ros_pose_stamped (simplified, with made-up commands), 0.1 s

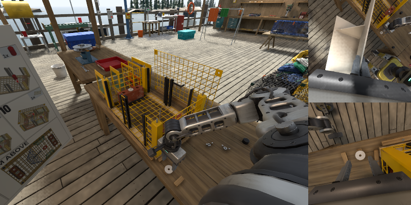R 309 -313 799, 0 0 -100, 100 0 0, 50. L 362 128 1300, 19 -29 -94, -83 -56 0, 3. Base. Head -40 36. Camera 107 -56 1357, 62 -52 -59, -64 -77 0
right_pose: {position: {x: 0.3087, y: -0.3126, z: 0.7993}, orientation: {x: 0.708, y: 0.707, z: 0.000, w: 0.000}}
right_gripper: {position: 0.0505}
left_pose: {position: {x: 0.3618, y: 0.1284, z: 1.3000}, orientation: {x: 0.869, y: -0.463, z: 0.151, w: 0.083}}
left_gripper: {position: 0.0027}
base: {forward: 0.0000, left: 0.0000, turn_left: 0.000}
head: {pan: -0.698, tilt: 0.628}

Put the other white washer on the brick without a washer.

right_pose: {position: {x: 0.3096, y: -0.3146, z: 0.7884}, orientation: {x: 0.711, y: 0.704, z: 0.000, w: 0.000}}
left_pose: {position: {x: 0.3616, y: 0.1285, z: 1.3008}, orientation: {x: 0.869, y: -0.464, z: 0.152, w: 0.083}}
left_gripper: {position: 0.0002}
